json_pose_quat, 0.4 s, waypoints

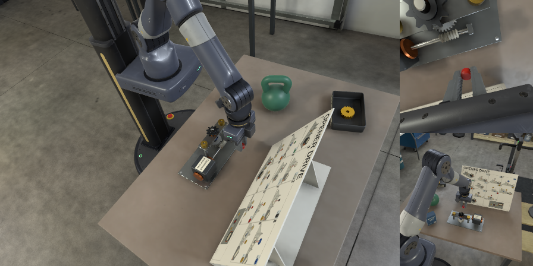R 503 -205 792, 0 -1 -100, 10 99 -1, 19. Base. Camera 754 -677 1541, -42 48 -77, 86 48 -17
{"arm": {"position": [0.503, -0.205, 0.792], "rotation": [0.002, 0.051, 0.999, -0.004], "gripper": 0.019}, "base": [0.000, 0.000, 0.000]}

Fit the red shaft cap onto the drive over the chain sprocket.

{"arm": {"position": [0.435, -0.205, 0.856], "rotation": [0.001, 0.051, 0.999, -0.003], "gripper": 0.000}}
